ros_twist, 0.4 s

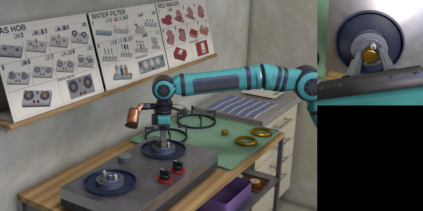R 777 447 121, 0 0 -100, -53 85 0, 42. Camera -75 1906 831, 49 -81 -31, -86 -51 0

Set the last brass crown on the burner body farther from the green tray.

twist: {linear: {x: 0.001, y: -0.003, z: 0.012}, angular: {x: 0.00, y: 0.00, z: 0.00}}
gripper: {position: 0.042}
